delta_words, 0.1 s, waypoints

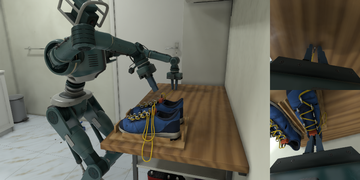R 91 266 974, 43 88 -18, 40 -1 91, 8. L 290 419 1535, 0 100 0, 85 -1 -53, 18. Base. Camera 435, -1 27 96, 100 3 0

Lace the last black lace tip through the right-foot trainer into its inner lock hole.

R tipnear 1 open 1 L left 1 down 4 near 2 tipnear 1 B500500500
